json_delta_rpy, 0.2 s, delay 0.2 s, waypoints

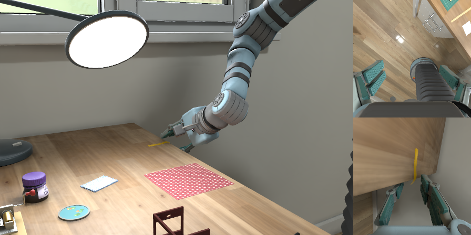R 13 -616 -2, -48 -68 -55, -31 -45 83, 42. L 553 212 236, 0 0 -100, 0 -100 0, 120. Camera 873 -375 287, -94 -26 -24, -26 96 0

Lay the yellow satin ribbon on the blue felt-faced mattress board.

{"right": {"position": {"x": -4.1, "y": -7.4, "z": 12.0}, "rotation": {"roll": 0.0, "pitch": -0.3, "yaw": 0.3}, "grip": 0.20}, "left": {"position": {"x": 0.7, "y": -0.2, "z": -0.6}}}
